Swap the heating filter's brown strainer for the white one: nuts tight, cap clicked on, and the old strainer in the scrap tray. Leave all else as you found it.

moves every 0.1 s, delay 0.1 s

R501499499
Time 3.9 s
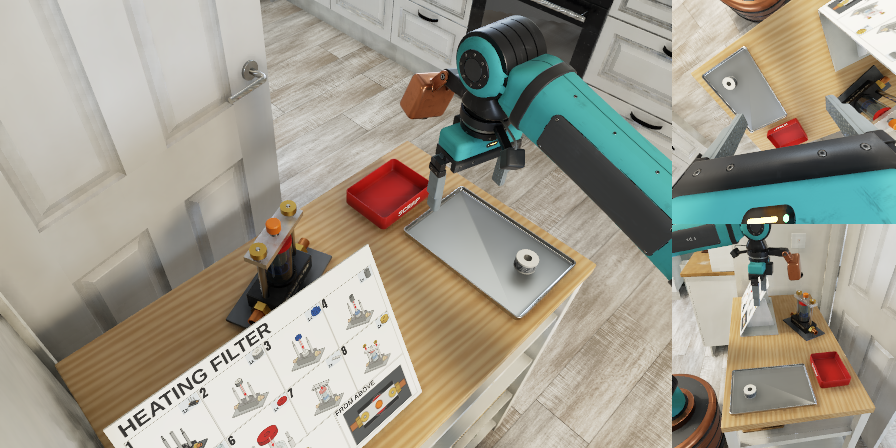C549 R553652396500600500412500453110

R492499500500502500500
R478499501500505500500
R460499504500509500500
R446499505500514500460
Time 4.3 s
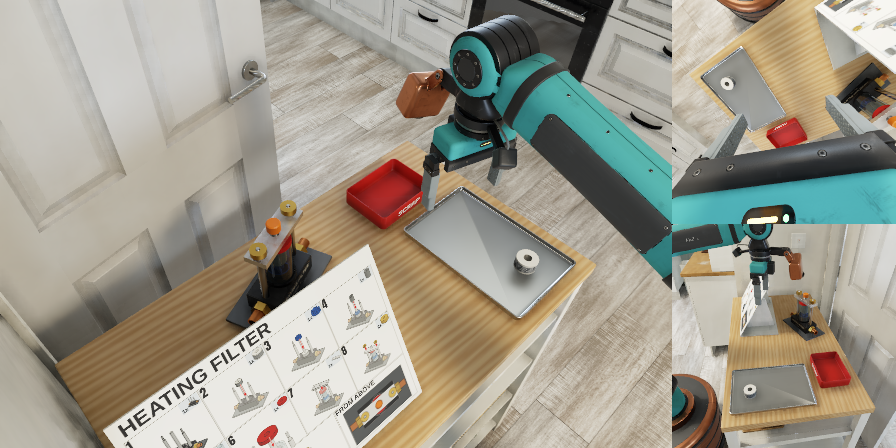C549 R549652396500600500411500455110

R437500506500519500460
R433500506500522500463
R432501506500525500500
R432501507500526501500
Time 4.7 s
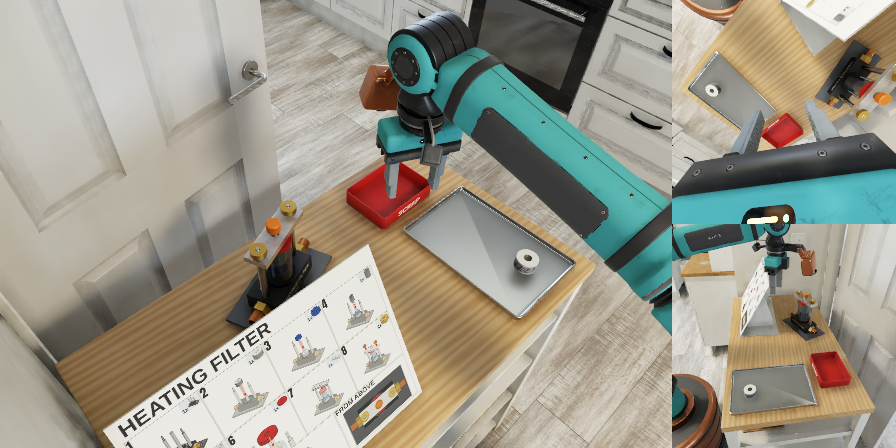C549 R529652398501600500403501475058

R432502507500527501500
R432503507500527501500
R432505506500527500500
R432507506500526500500
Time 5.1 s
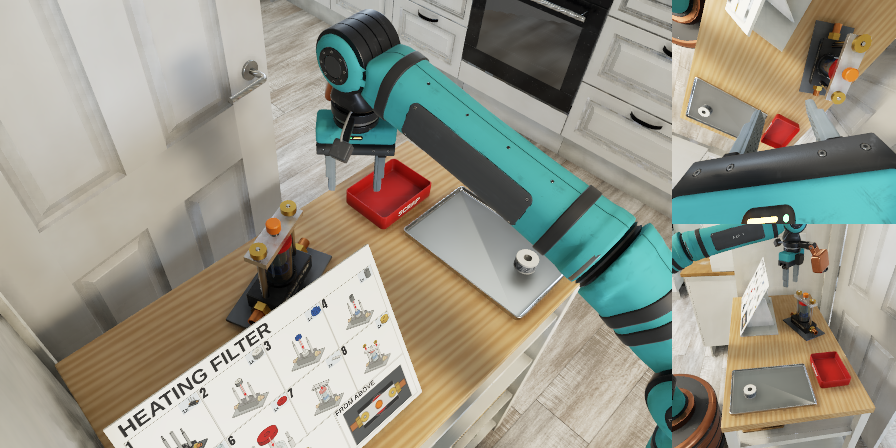C549 R507653399500600500400500505058

R434509506500524500500
R437512507500521501500
R447514505500516501500
R461515504500511501500
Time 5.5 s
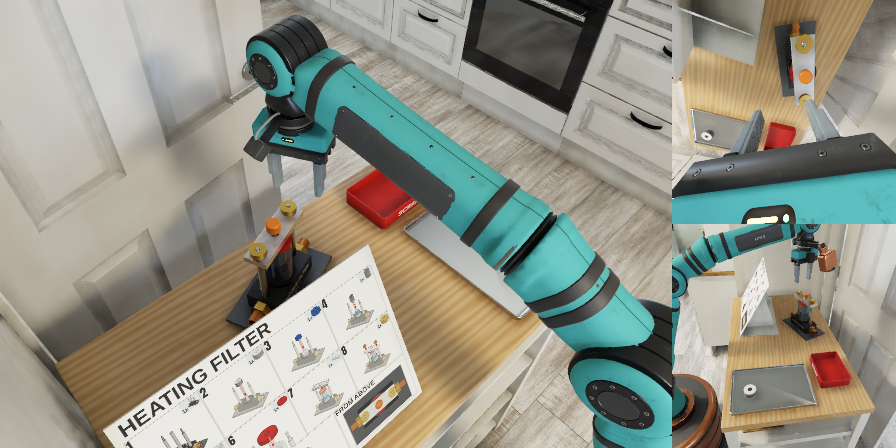C549 R486656401501600500405500531058

R477513502500507500500
R490510501
R496506500
hold
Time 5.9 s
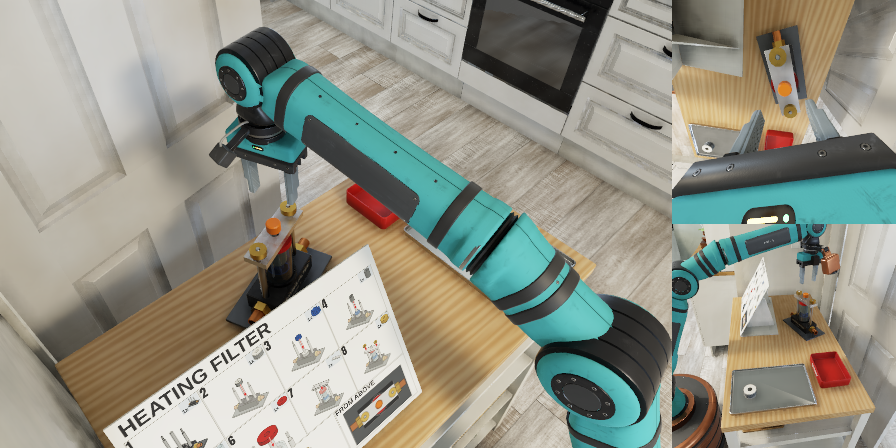C549 R477661402501600500408501539058

hold
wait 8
R503498499
R503497499
hold
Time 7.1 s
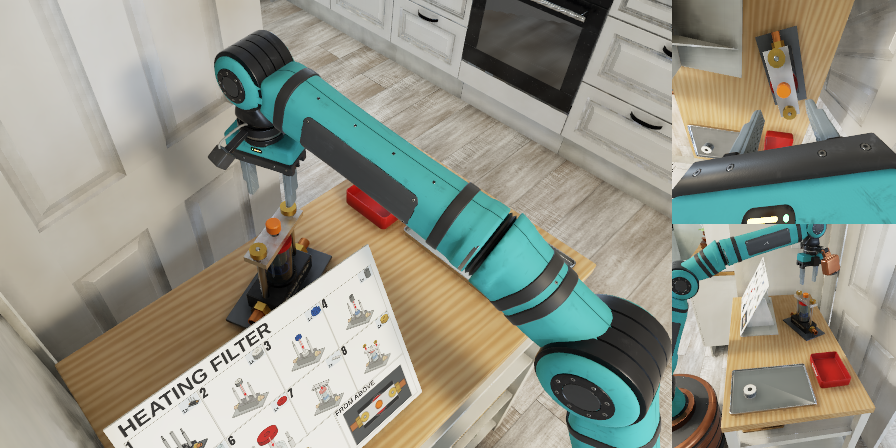C549 R477661402501600500408500539058

hold
hold
R500513497
R499528495
R499544494
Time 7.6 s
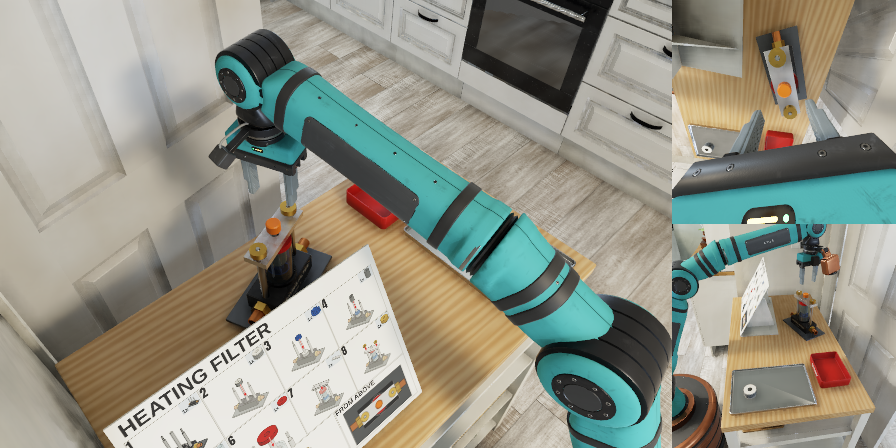C549 R477661402501600500408500539058

R499550496
R500550497
R501544499
R502529499
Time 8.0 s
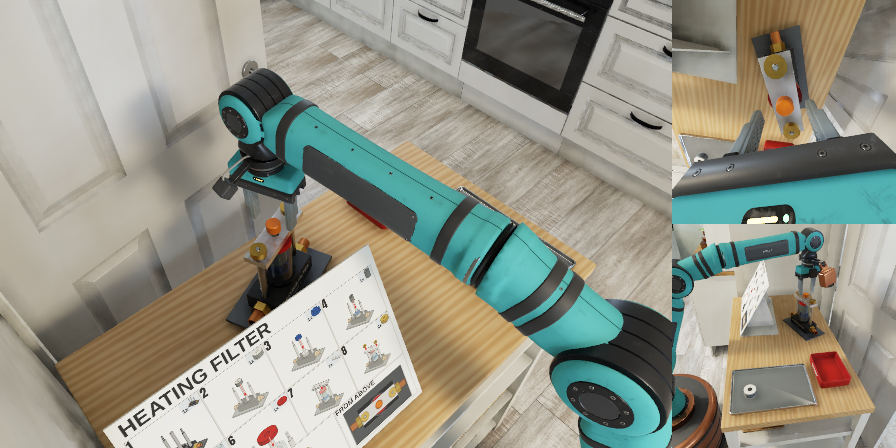C549 R476677400501600500408501539058

R502515500
hold
hold
hold
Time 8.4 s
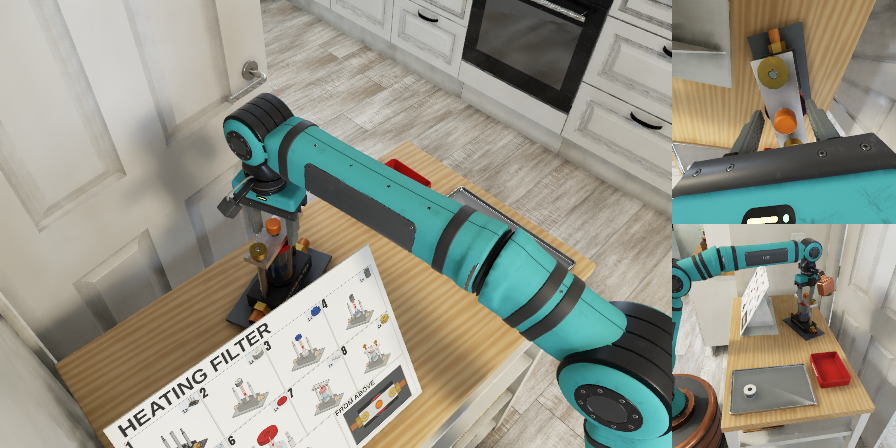C549 R476685400501600500408501539058

R501498499500500501472
hold
hold
R503498499500500500500
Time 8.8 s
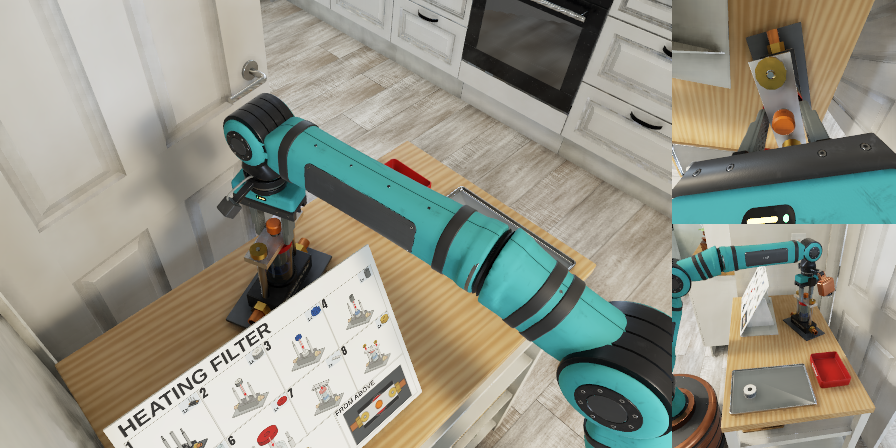C549 R476685400500600500408500539044

R503497499
R503493499
R503488499
R503487499
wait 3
R504487501500499500500
R504488503500498500500
R505488505500497500500
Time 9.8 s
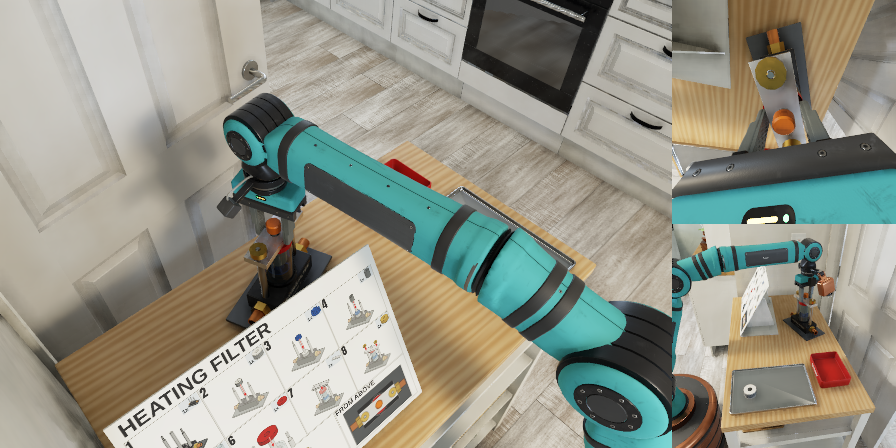C549 R476685400500600500408500538044

R505488506501496500500
R504489505
hold
hold
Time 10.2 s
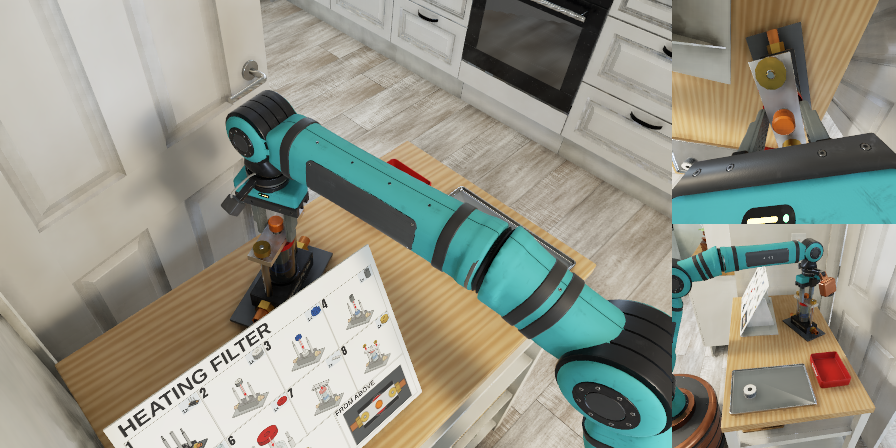C549 R477685402501600500406501534044

hold
R504488506500497501500
R507488512500493501500
R510489517500490501500
R510489519501489500500
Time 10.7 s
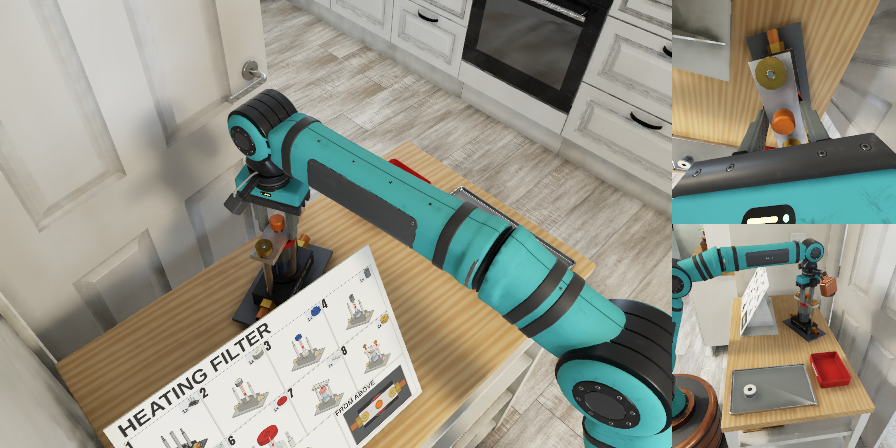C549 R478684403500600499405501532044

R510489518501490500500
R510490517501490500500
R507494512
R505498507
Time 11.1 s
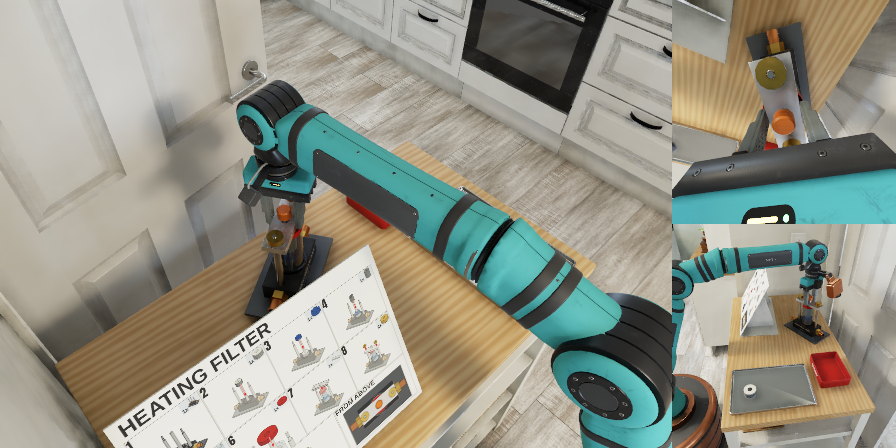C549 R480684409501600500402501519044

R503498503
R502498502500499500500
hold
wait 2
R503498502500499500514
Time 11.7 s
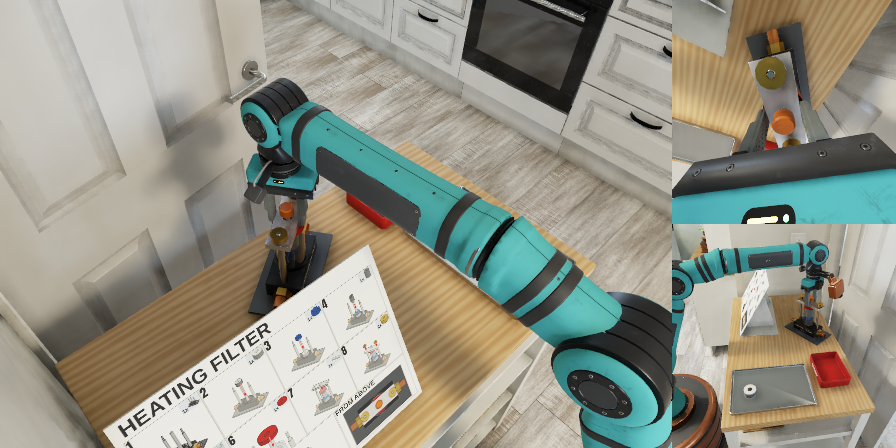C549 R481685410500600500401500517044

hold
hold
hold
R500497499
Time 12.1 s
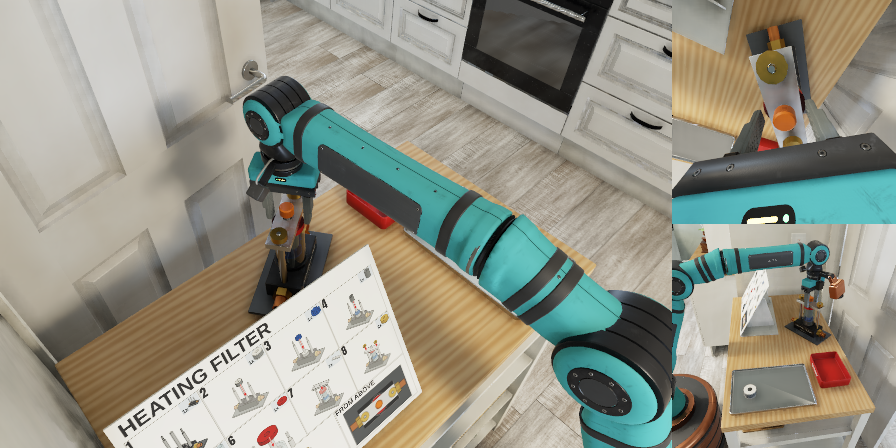C549 R481685411500600500401500516058

R500490498
R500483497500500500484
R501482497
R501485497
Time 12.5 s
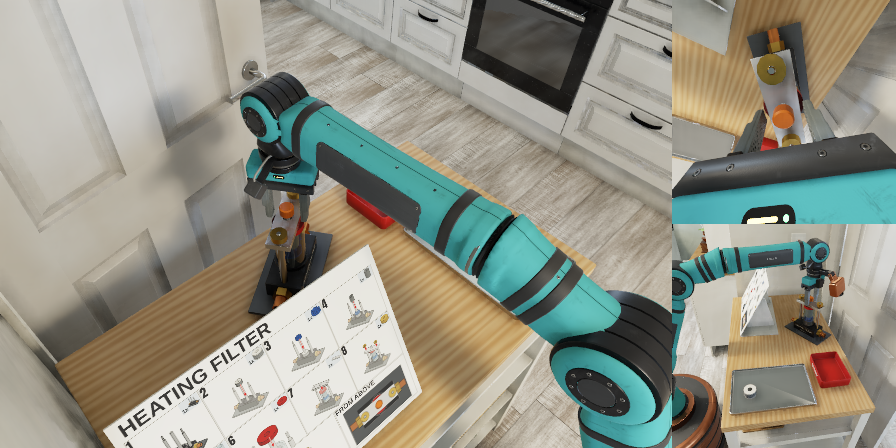C549 R481682410500600500401500516042

hold
R501495499
hold
hold
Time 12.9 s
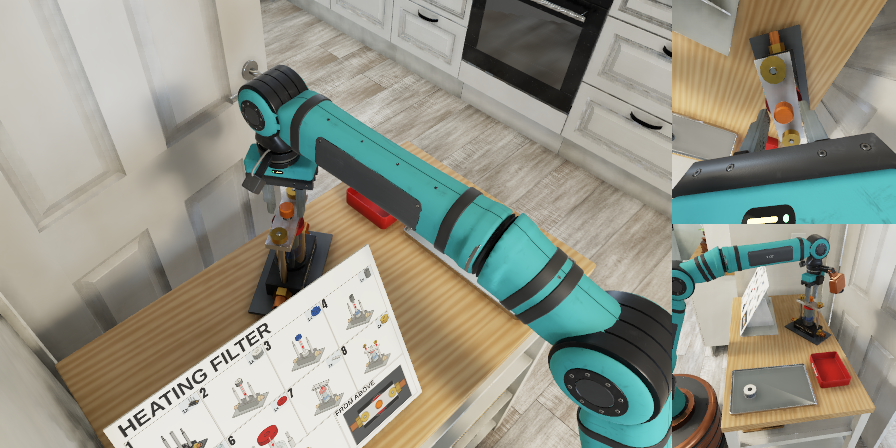C549 R481679410500600500401500516042

hold
R502498499500500500460
R502498499500500500460
R502498499500500500471
hold
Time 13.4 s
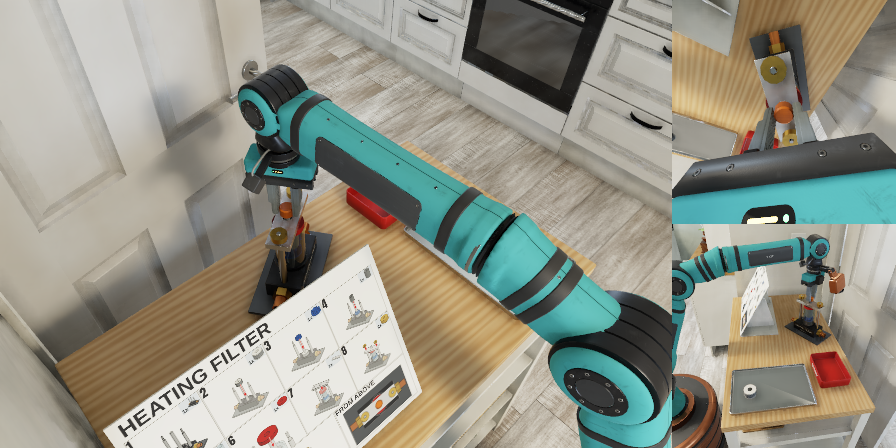C549 R481679410500600500401500516025

R502495499
R502490499
R502481499
R502472499
R507471502500501500500
R517475505500502500500
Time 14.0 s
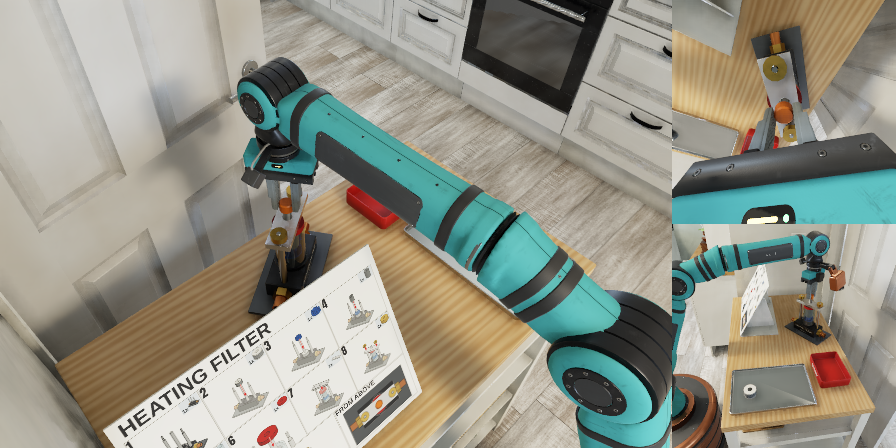C549 R481675410500600500401500516025

R533485511500505501500
R551496515500507501500
R563507519500510500500
R569516521500512500500
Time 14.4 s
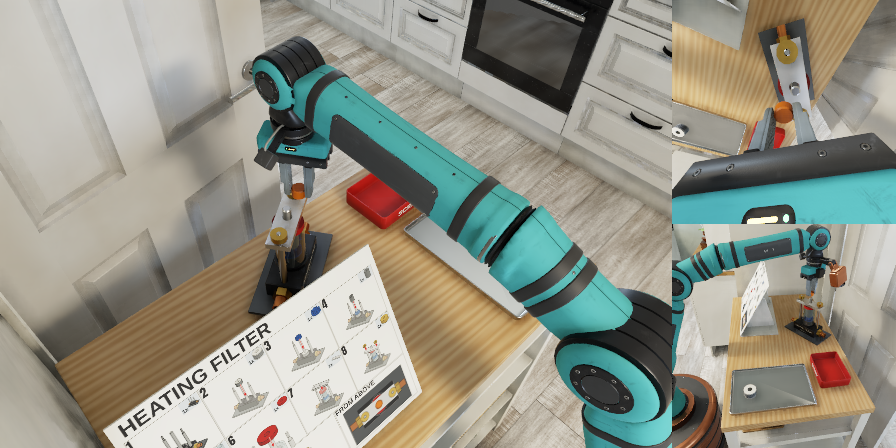C549 R489669413500600500402500520025

R569522521500513499500
R569527521501514499500
R568530520501515499500
R567533520501516500500
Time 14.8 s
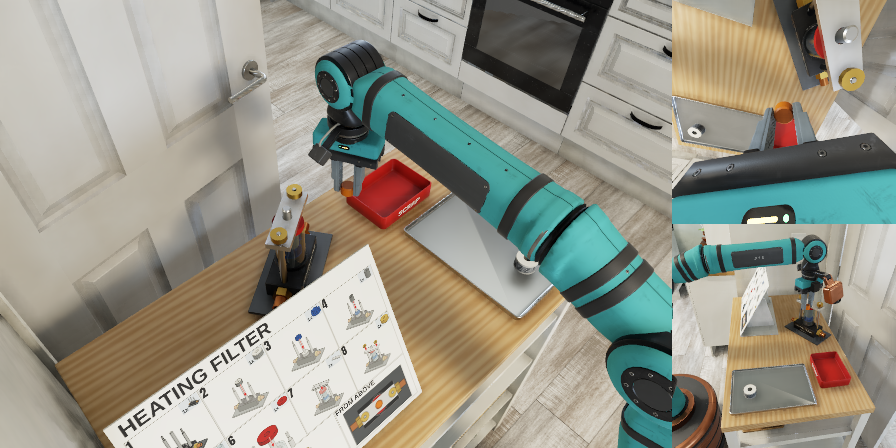C549 R510676420500600499406500534025

R564536519500516500500
R562539518500516500500
R559544518500515499500
R557547517501514499500
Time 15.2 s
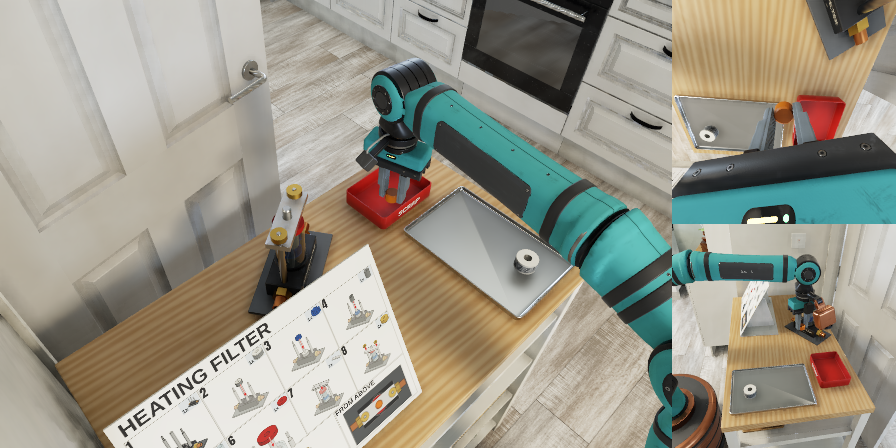C549 R531687427500600499413500550025

R552552515501513499500
R546557513501513499500
R536558510501511500500
R525555507501509500500
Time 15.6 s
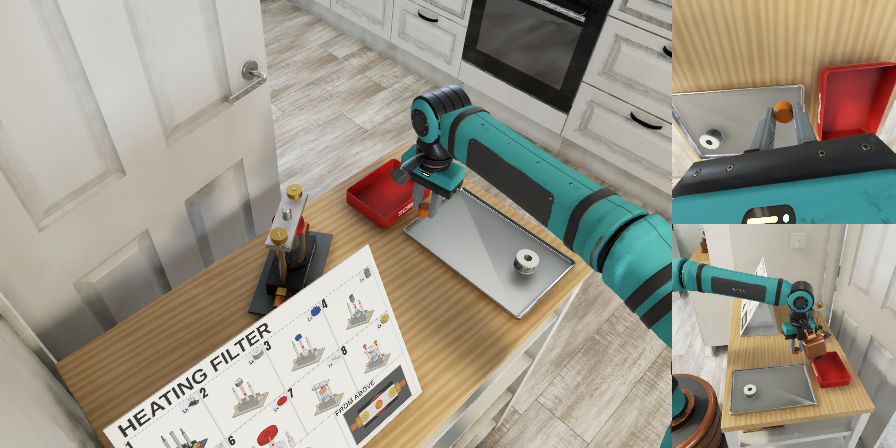C549 R548704433500600500422500562025

R515546504
R507534501
R503522500500501500500
hold
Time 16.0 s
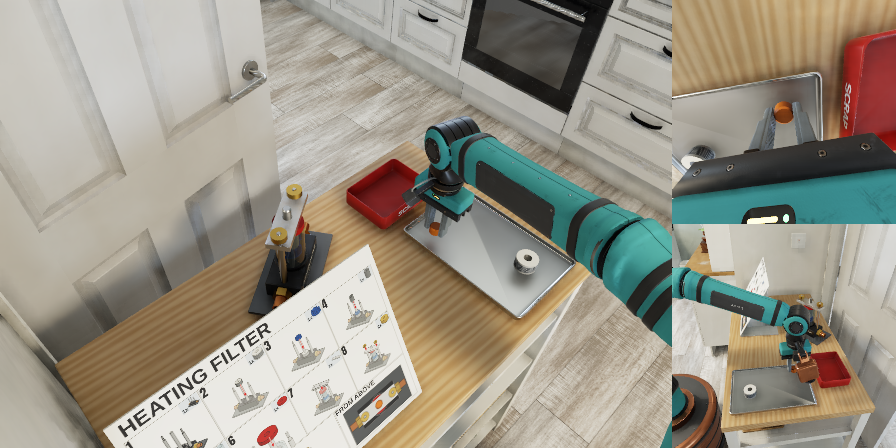C549 R554720435500600500427500568025

hold
R500500499
hold
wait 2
R500499499500500500515
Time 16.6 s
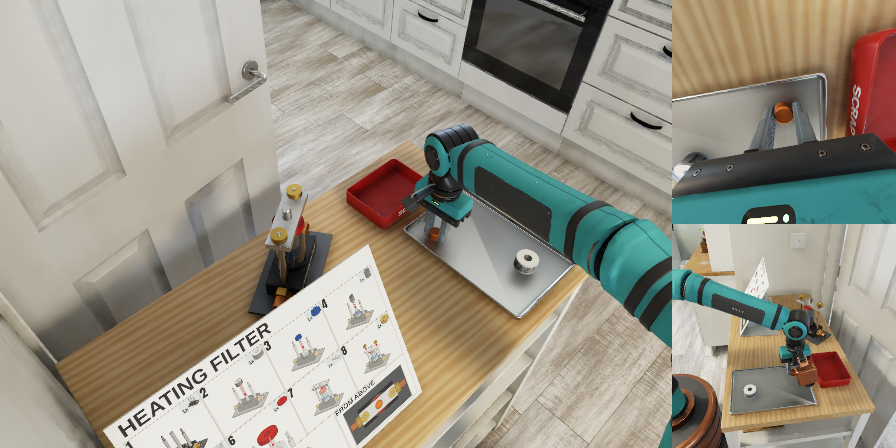C549 R554723435500600500427500569025

hold
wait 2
R500497499
R500487499
R499475499
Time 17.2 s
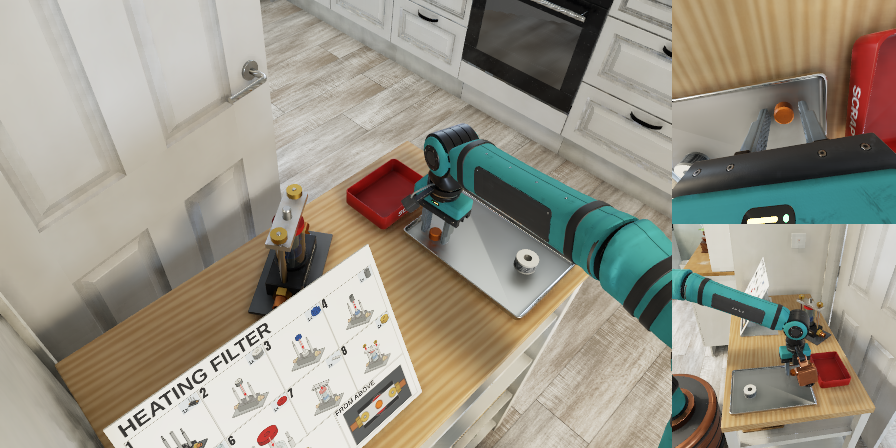C549 R554723435500600500427500569040

R493459498500503500500
R484448497500505500500
R473444495500508500500
R464445494500510500503
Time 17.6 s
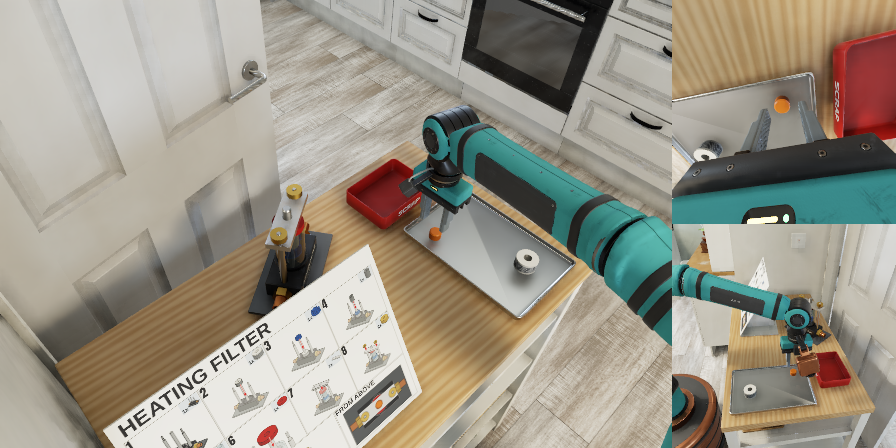C549 R552711435500600500430500571040

R456448493500511500500
R452451492500513500500
R448454491500514500500
R447457491500514500500
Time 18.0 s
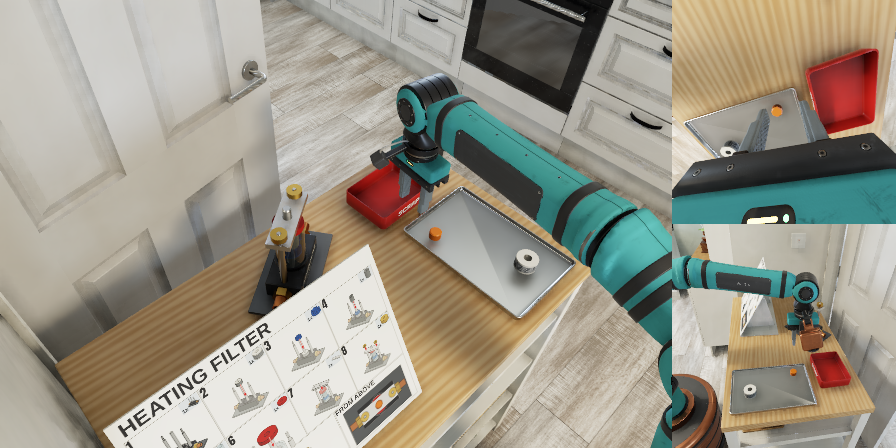C549 R538694433500600500439500579043

R445459491500515500500
R444461491499515500500
R442463491499515501500
R441465491499514501500
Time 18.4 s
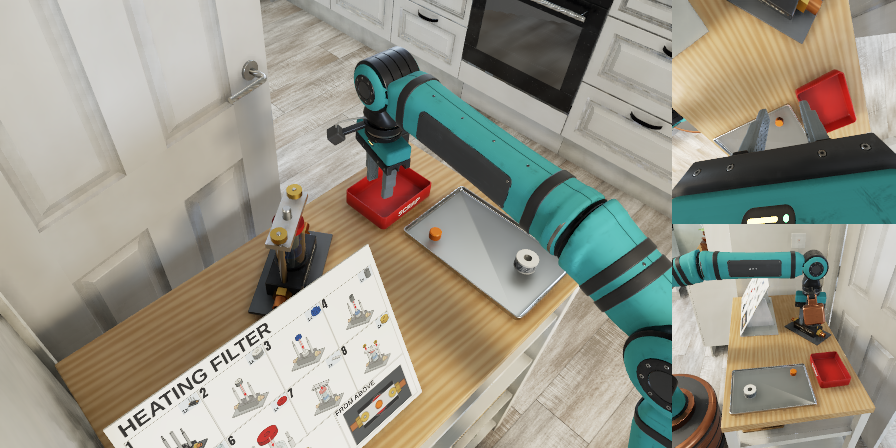C549 R520681429501600500454500589043

R440468491500514501500
R438472490500513500500
R437479490500512500500
R439487490500511500500
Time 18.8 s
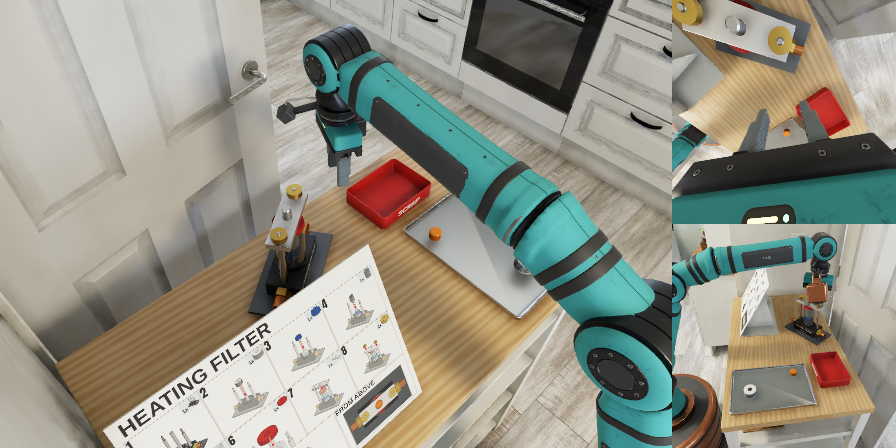C549 R501671426501600500468500595043

R450502492500509501500
R463516494500506501500
R480530496
R492536498
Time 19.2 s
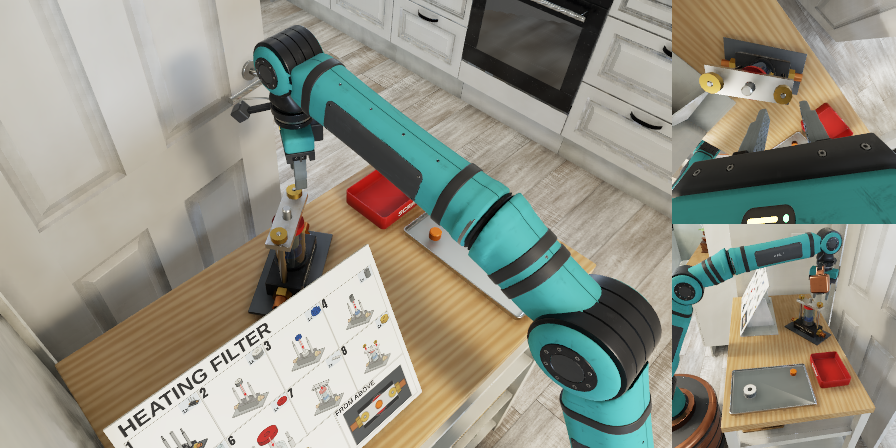C549 R485672423501600501477500597043

R499529499
R501516499
hold
hold
